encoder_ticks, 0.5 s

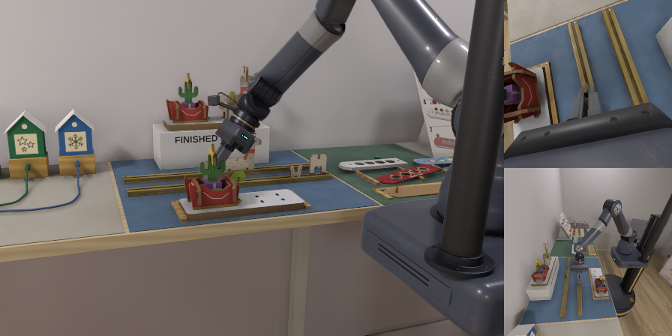R joints -26 54 78 49 43 81, 518 348 43, 0 56 -83, 100 0 0, 6. Torso joints 534. Base. Camera -540 629 371, 90 -32 -28, -33 -94 3
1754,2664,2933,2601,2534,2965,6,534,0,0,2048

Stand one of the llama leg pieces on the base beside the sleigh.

1749,2602,2996,2632,2490,3013,0,534,0,0,2048
